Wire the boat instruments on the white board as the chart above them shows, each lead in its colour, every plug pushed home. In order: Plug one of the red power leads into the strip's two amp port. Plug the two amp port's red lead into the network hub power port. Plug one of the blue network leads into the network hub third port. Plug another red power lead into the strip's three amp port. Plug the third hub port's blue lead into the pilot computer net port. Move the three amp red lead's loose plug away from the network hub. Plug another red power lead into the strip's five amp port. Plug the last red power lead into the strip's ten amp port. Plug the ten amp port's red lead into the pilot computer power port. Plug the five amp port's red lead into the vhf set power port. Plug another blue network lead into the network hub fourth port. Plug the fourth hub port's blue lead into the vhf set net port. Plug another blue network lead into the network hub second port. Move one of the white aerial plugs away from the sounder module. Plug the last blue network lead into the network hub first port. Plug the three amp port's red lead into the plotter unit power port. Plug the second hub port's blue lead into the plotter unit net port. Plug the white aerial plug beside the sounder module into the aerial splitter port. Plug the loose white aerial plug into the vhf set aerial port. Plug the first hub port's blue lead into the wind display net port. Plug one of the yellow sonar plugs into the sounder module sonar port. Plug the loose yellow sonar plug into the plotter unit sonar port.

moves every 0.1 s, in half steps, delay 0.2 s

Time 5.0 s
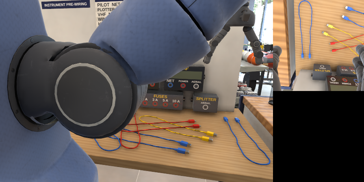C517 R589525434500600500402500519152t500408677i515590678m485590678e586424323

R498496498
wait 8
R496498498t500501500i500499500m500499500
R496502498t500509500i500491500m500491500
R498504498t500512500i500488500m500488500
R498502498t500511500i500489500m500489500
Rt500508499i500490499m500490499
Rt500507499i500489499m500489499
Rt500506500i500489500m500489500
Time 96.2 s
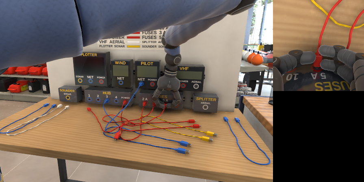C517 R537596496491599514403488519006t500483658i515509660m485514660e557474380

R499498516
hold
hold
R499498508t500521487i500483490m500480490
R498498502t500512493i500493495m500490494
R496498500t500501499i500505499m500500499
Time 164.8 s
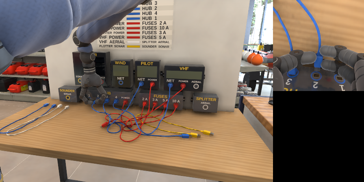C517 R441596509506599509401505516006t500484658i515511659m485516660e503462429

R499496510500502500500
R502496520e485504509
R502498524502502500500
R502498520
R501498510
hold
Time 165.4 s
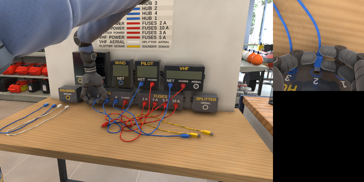C517 R442596513506599509402505517006t500484658i515511659m485516660e501462430

hold
hold
R501498508
R501498516
R504496522
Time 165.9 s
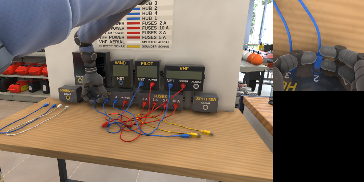C517 R442596514506599510402505517006t500484658i515511659m485516660e500462431

R504498526
R504500524
R504500522
hold
hold
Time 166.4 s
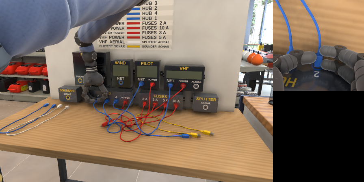C517 R442596516507599509402505518006t500484658i515511659m485515660e499463432

hold
R501500506t500521486i500484491m500481490
R500498500t500511493i500493496m500490495
R498498498t500500499i500504501m500500499
R498494498t500495500i500508501m500503500
R497478494t500495500i500509502m500504500
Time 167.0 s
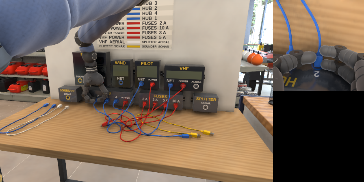C517 R442596517507599510402505517006t500484658i515511659m485515660e499463432

R491462487t500495500
R468450483500494502500t500498501i500502501e490470495
R442450483498488502500t500500501
R413458490498480502500t500501500i500499500m500499500
R393472493498474502500
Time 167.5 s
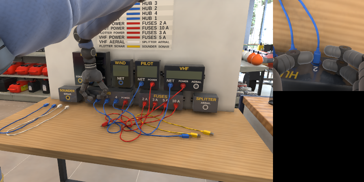C517 R440590515506599510401504516019t500478659i515520660m485519660e499459430

R387486496498470502500e436494526
R391494496500470502500e434498526
R405504494500474502500e444506523
R419514493500480502500e454518522
R439520495500486502500e464522519
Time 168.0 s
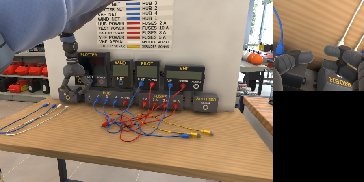C517 R414583513502599510400503492017t500479659i515519660m485519660e485454435

R455520496500492502500e473522516
R476512496500496502500e487514509
R490504497
hold
hold
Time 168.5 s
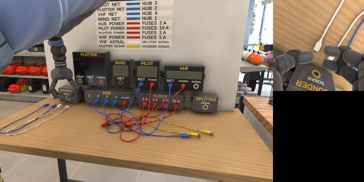C517 R399588513499600510402501481017t500479659i515519660m485519660e476457439

R498520498t500496500i500504500m500505500
R498544496500502500500t500495500i500505500
R498560496m500505500
R498558498500502500500
R496546498
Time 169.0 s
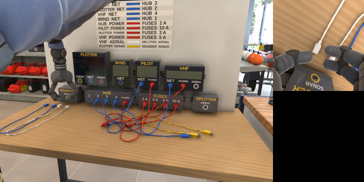C517 R399593512499600510402501481023t500476659i515522660m485522660e476460440

R496528498
R498512498e494510505
R498502498
hold
hold
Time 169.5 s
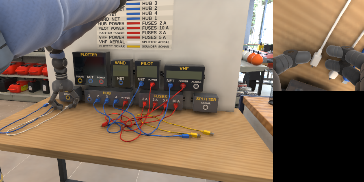C517 R399604512499600509402501482027t500474659i515524661m485524660e475468442

R498500500500514500500t500506500i500495500m500495500
R500500500500528500500
R500500500502534500500t500506500i500494500m500495500
R498500500502532498500i500494500m500495500
R498502498500520498500t500502500i500494500m500495500
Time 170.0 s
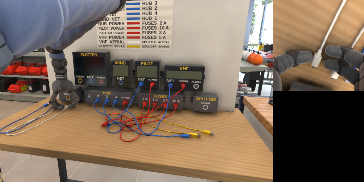C517 R399604512500600509400501492020t500478659i515521661m485521660e475469442

Rt500503500i500494500m500495500
Rt500503500i500494500m500495500
Rt500499499i500499499m500499499
Rt500509495i500492496m500492496
Rt500518489i500485491m500485491
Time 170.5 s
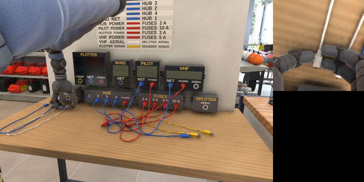C517 R399604512502599510400501507010t500482659i515514661m485515661e475471443

Rt500524485i500480488m500480488
hold
hold
Rm500479489
Ri500482489
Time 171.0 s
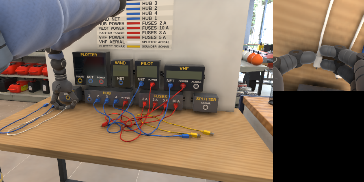C517 R399605512502599510400501507007t500483658i515511659m485515660e475471443

Rt500523484
hold
R498484498
R498466498e498482496
R503446490500506500500e507468489
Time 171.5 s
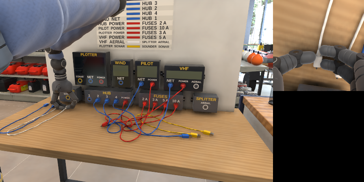C517 R399604512502599510400501507007t500483659i515511659m485514660e475471443

R510432473500514500500e521462484
R522436448500522500500e542466478
R537454418498530500500e562474472
R547470399498536500500e575484467
R551480393498542500500e575492467
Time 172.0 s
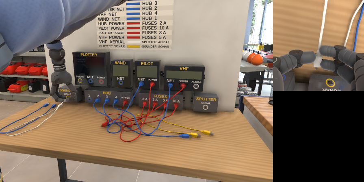C517 R403590505503599510402501519006t500483659i515511659m485514660e480462439

R550492389498546500500e571500468
R550500389498550498500
R550508389496552498500
R551514391496550498500e560508471
R550516389498550500500e543478466
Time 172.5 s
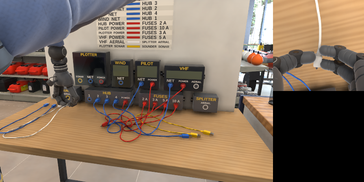C517 R416587476506599509417500556006t500483659i515511659m485514660e500459429

R550516389498550500500e543478464
R549516391498546500500e551500465
R549520393496540498500e557518469
R546524404496534498500e550524474
R539532416498528500500e546530476
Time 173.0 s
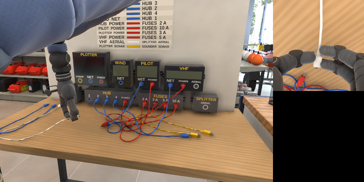C517 R430592447509599505449500586006t500483659i515510659m485514660e514456420

R528536435498520500500
R520536450498512498500
R513530467
R508522477
R505512486
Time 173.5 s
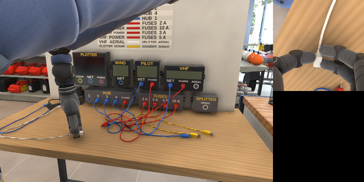C517 R439601429510600502467501594006t500483659i515510659m485514660e524463415

hold
R498498498500500500500
hold
Ri500482489m500479488
Rt500521486i500484490m500481489
Rt500511493i500495496m500491495
Rt500500499i500505500m500501499
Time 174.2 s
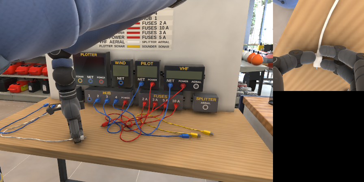C517 R440604427510600502467501594006t500483659i515510659m485514660e525466415

Rt500496500i500508501m500505500
Ri500508501m500505499
Rt500496500i500506500
Rt500499500i500502500m500501500
hold
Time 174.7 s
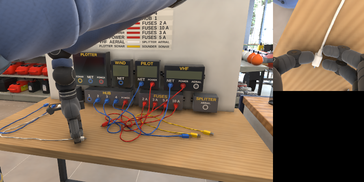C517 R440604427510600502467501594016t500480659i515518660m485519660e525466415

hold
R498496498
R498484496
R495464490
R482452502500498500500e493464493
R462450527500492500500e474462506
R443458557500486500500e454470524
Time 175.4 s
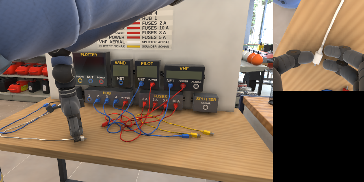C517 R440600426510600502467501594017t500479659i515519660m485519660e526464414

R433470578500480500500e441482535
R426480593500474500500e435490542
R424484595500472500500e431496542
R426486593500468500500e431496540
R424484595502466500500e431498538
